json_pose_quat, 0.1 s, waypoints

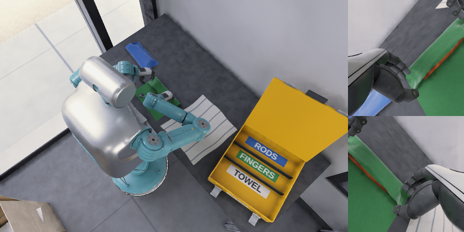R 360 -22 63, 0 0 -100, 100 0 0, 40, tips 15 19 124, 21 74 125, 4 74 125. L 386 173 61, 0 0 -100, -97 23 0, 39, tips 16 -20 124, 21 -74 125, 4 -74 125. Base. Camera -9 -535 1339, 24 30 -92, 71 -70 -4
{"right": {"position": [0.360, -0.022, 0.063], "rotation": [0.000, 0.708, 0.706, -0.001], "gripper": 0.040, "thumb": [0.015, 0.019, 0.124], "index": [0.021, 0.074, 0.125], "middle": [0.004, 0.074, 0.125]}, "left": {"position": [0.386, 0.173, 0.061], "rotation": [0.002, 0.622, -0.783, 0.000], "gripper": 0.039, "thumb": [0.016, -0.020, 0.124], "index": [0.021, -0.074, 0.125], "middle": [0.004, -0.074, 0.125]}, "base": [0.000, 0.000, 0.000]}

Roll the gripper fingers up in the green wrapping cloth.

{"right": {"position": [0.360, -0.022, 0.067], "rotation": [-0.004, 0.708, 0.707, -0.002], "gripper": 0.041, "index": [0.021, 0.075, 0.125]}, "left": {"position": [0.385, 0.174, 0.062], "rotation": [0.002, 0.624, -0.781, -0.001], "gripper": 0.040, "index": [0.021, -0.075, 0.125]}, "base": [0.000, -0.001, -0.001]}
